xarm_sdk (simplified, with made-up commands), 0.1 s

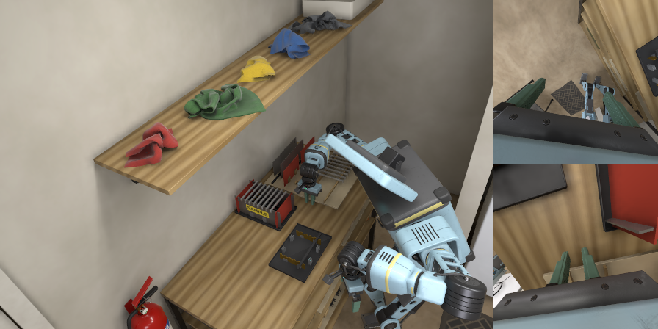R 345 -344 896, 0 0 -100, 74 -68 0, 23. L 365 318 1085, 0 0 -100, 0 -100 0, 110. Base. Camera 643 1025 2275, 0 -79 -62, -98 11 -14
right.set_servo_cartesian([345.4, -344.0, 896.0, -180.0, -0.1, 47.4])
right.set_gripper_position(180)
left.set_servo_cartesian([364.7, 317.8, 1084.6, 179.9, 0.0, 0.0])
left.set_gripper_position(850)
base.move(0.0, 0.0, 0.0)

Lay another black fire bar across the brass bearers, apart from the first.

right.set_servo_cartesian([334.6, -393.9, 893.0, -180.0, -0.2, 46.9])
left.set_servo_cartesian([364.9, 317.6, 1084.5, 180.0, 0.0, 0.0])
